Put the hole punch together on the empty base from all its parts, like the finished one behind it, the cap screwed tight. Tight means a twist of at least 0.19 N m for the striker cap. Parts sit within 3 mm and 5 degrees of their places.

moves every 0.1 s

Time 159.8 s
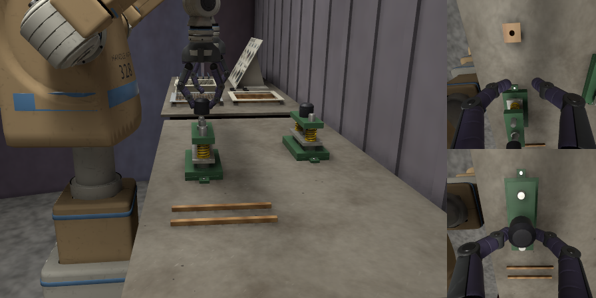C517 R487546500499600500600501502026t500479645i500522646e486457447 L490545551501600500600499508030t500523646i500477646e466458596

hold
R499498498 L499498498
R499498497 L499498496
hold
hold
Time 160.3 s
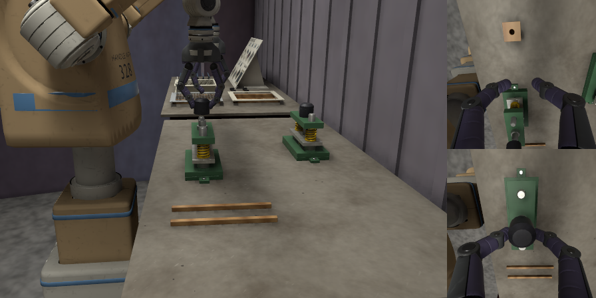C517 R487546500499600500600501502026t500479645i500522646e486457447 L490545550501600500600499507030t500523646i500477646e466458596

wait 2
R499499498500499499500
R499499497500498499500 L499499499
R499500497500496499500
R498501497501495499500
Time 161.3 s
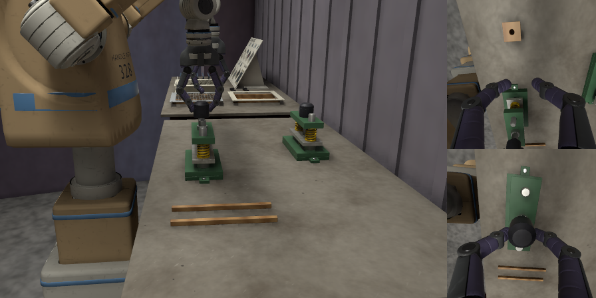C517 R487548498502600501599498516026t500479645i500522646e487456445 L490545550501600500600499507030t500523646i500477646e466458596

R499503497501492499500
R500504498501492499500
R500505498500493500500
R499505498500493500500
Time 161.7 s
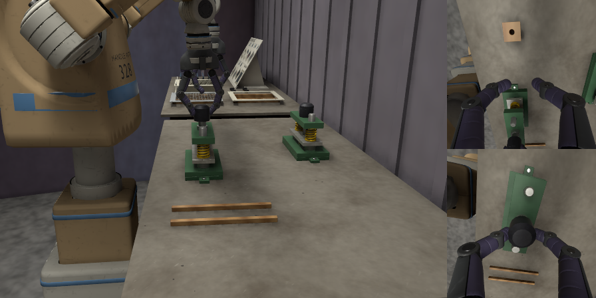C517 R487550498502600502596497526026t500479645i500522646e487457445 L490545550501600500600499507030t500523646i500477646e466458596

R499504499500493500500
R499503499500494500500
R500501499500495500500
R500500499
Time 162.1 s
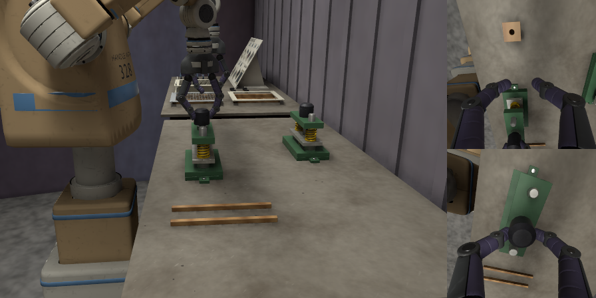C517 R488552498502600502594497535026t500479645i500522646e488458446 L490545550501600500600499507030t500523646i500477646e466458596

hold
R499499499
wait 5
R498499499
hold
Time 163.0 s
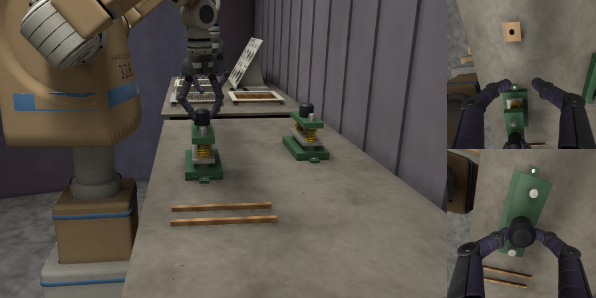C517 R488552498502600502593497536026t500479645i500522646e488458446 L490545550501600500600499507030t500523646i500477646e466458596

R498500500500499500500
R499500500
R499501500
hold
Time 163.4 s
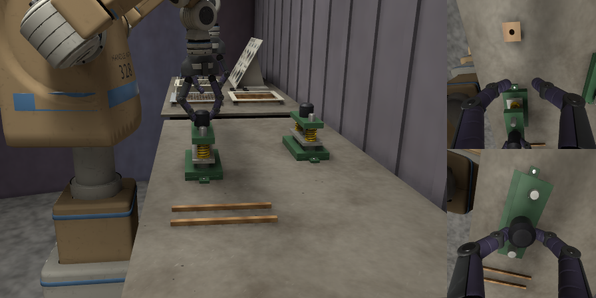C517 R488553498502600502593498536026t500479645i500522646e488459447 L490545550501600500600499507030t500523646i500477646e466458596

R498500499
R498500499
R499501499
R499501499
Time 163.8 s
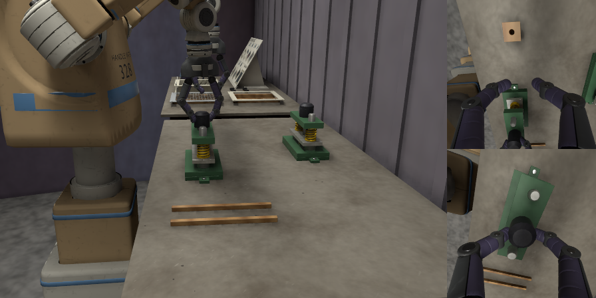C517 R487554498502600502593497536026t500479645i500522646e488459447 L491545550501600500600499507030t500523646i500477646e466458596

R498501499
R499498499
hold
hold
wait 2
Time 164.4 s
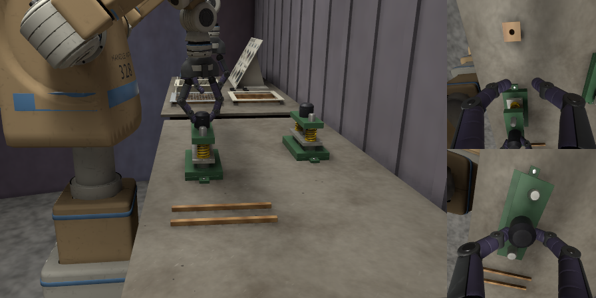C517 R488554498502600502593497536026t500479645i500522646e488459447 L490545550501600500600499507030t500523646i500477646e466458596

R499499499500501500500
R499499499500504500500
R499499499500507500500
R499499499500511500500
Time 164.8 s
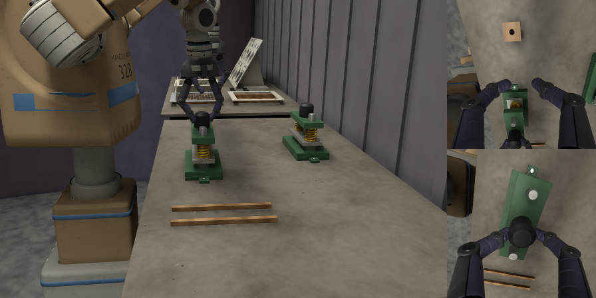C517 R487554498502600502595497530026t500479645i500522646e488459447 L490545550501600500600499507030t500523646i500477646e466458596

R499500499500514500500
R499499499500517500500
R499499499500518500500
R499499499500519500500
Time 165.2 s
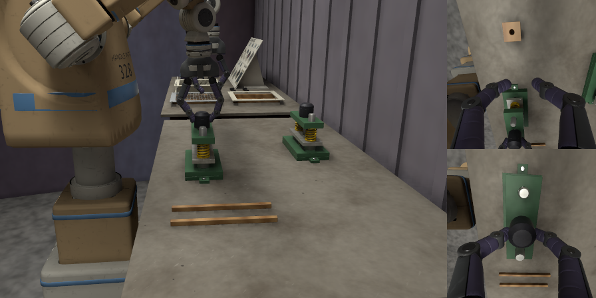C517 R487554498503600501600497507026t500479645i500522646e489460447 L490545550501600500600499507030t500523646i500477646e466458596

R499499499500520500500
R499499499500520500500
R499499499500520500500
R499499499500520500500
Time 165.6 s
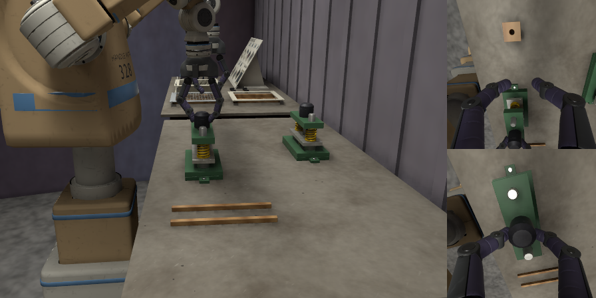C517 R487554499503600500598497478026t500479645i500522646e490462448 L490545550501600500600499507030t500523646i500477646e466458596

R499499499500519500500
R499499499500519500500
R499500499501519500500
R499499499501519500500
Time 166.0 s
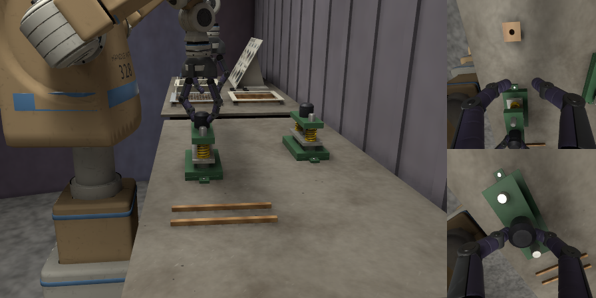C517 R487554499503600500588498452026t500479645i500522646e490463448 L490545550501600500600499507030t500523646i500477646e466458596

R499499499500520500500
R499499499500520500500
R499499499500519500500
R499499499500519500500
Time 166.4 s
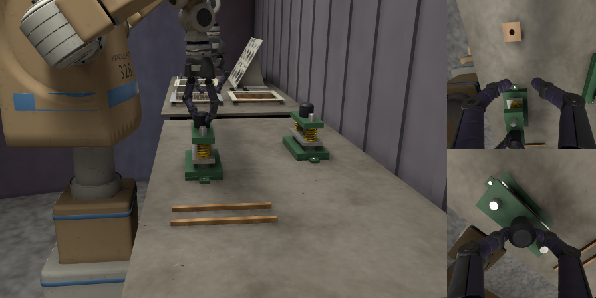C517 R487554499503600499571497430026t500479645i500522646e491464449 L490545550501600500600499507030t500523646i500477646e466458596

R499499499500519500500
R499499499500519500500
R499499499500520500500
R499500499500520500500
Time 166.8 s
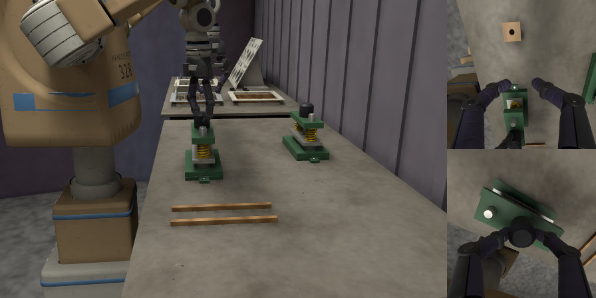C517 R487554499502600498548497413026t500479645i500522646e492466449 L490545550501600500600499507030t500523646i500477646e466458596

R499499499500519500500
R499499499500519500500
R499499499500519500500
R499499499501519499500
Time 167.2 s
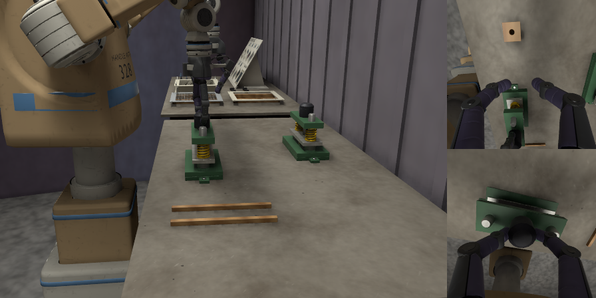C517 R487554500501600497523497403026t500479645i500522646e492467450 L491545550501600500600499507030t500523646i500477646e466458596

R499500499501519499500
R499499499500519500500
R499499499500520501500
R499499499500519500500
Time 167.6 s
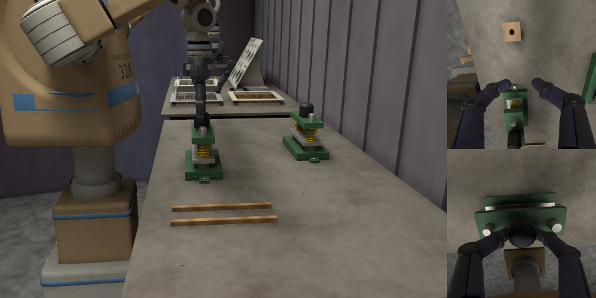C517 R487554500501600497495497400026t500479645i500522646e493469450 L491545550501600500600499507030t500523646i500477646e466458596

R499499499500519500500
R499499499500519500500
R499499499500520500500
R499499499500520500500
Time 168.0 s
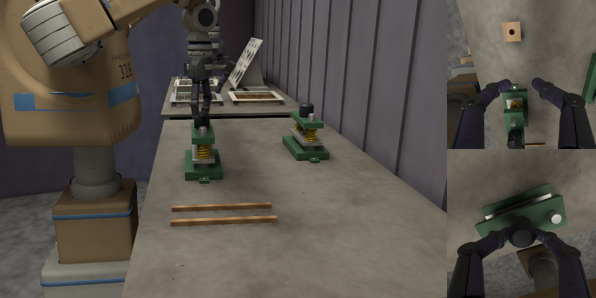C517 R487554500500600497467497406026t500479645i500522646e494470451 L491545550501600500600499507030t500523646i500477646e466458596

R499499499500520500500
R499499499501519500500
R499499499501519499500
R499500499500519499500
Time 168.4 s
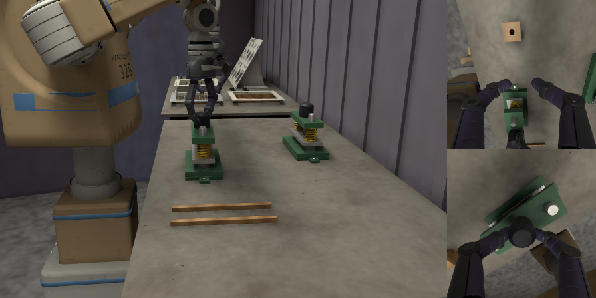C517 R487554500500600497443498418026t500479645i500522646e495472450 L490545550501600500600499507030t500523646i500477646e466458596

R499499499500519500500
R499499499500519500500
R499499499500519500500
R499499499500517500500
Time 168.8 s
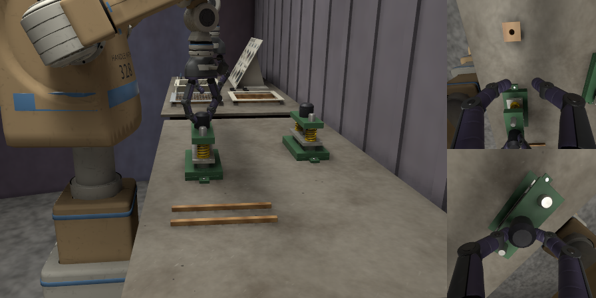C517 R488554500499600497423497437026t500479645i500522646e495473451 L491545550501600500600499507030t500523646i500477646e466458596

R499499499500514500500
R499499499500510500500
R499499499500507500500
hold
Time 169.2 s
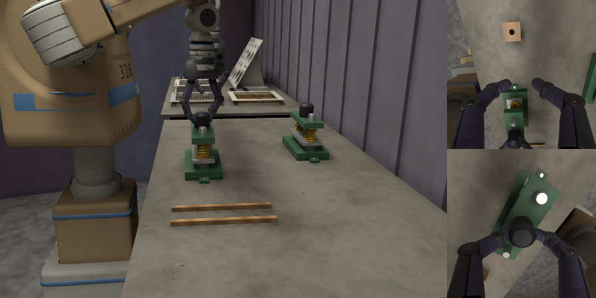C517 R488554500498600497415497447026t500479645i500522646e496474451 L490545550501600500600499507030t500523646i500477646e466458596

hold
hold
R499500499501502500500
R499500499501505500500
R499499499500509500500
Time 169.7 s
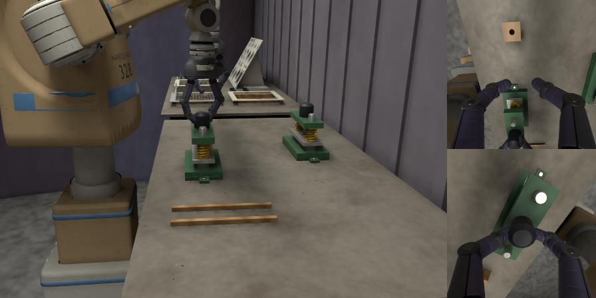C517 R488554500498600498413497450026t500479645i500522646e496475450 L490545550501600500600499507030t500523646i500477646e466458596

R499499499500512500500
R499500499500515499500
R499500498500517499500
R499499498500518500500
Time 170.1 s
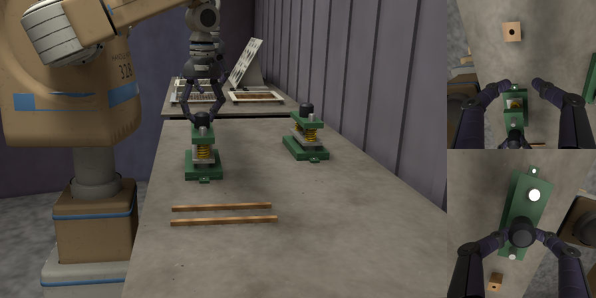C517 R488554500498600498405498468026t500479645i500522646e496475450 L490545550501600500600499507030t500523646i500477646e466458596

R499499498500518500500
R499500498500519500500
R499499498500519500500
R499499498500518500500
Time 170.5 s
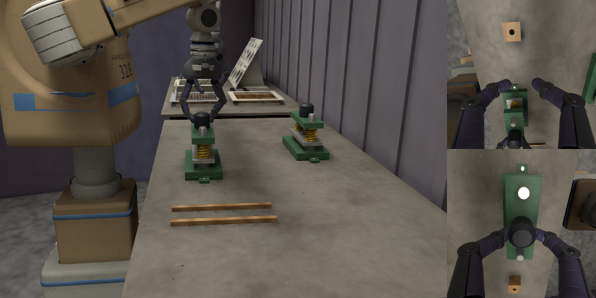C517 R488554500497600499400497494026t500479645i500522646e497477450 L491545550501600500600499507030t500523646i500477646e466458596

R499500498500518500500
R499500498500518500500
R499499498500518500500
R499499498500518500500
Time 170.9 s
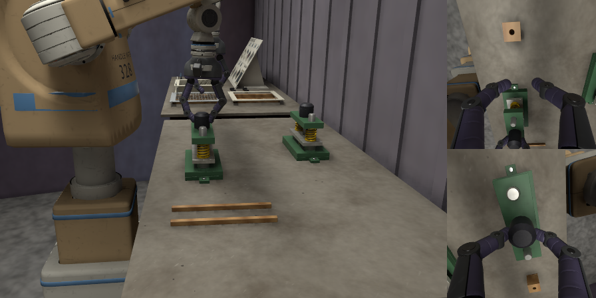C517 R488554500497600499402497520026t500479645i500522646e497477449 L490545550501600500600499507030t500523646i500477646e466458596

R499500498501518500500
R499500498501518500500
R499499498500518500500
R499499498500518500500
